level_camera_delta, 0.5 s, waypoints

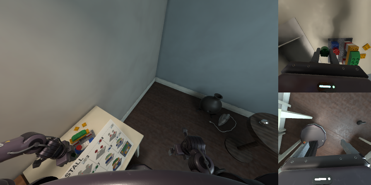R 249 688 116, 0 100 0, 100 0 2, 110. L -402 696 102, 0 100 1, -52 0 85, 30. Base. Camera 806, 0 75 67, 100 0 0

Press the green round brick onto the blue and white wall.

R500500500500500500500 L538525590499488500490 B500500500
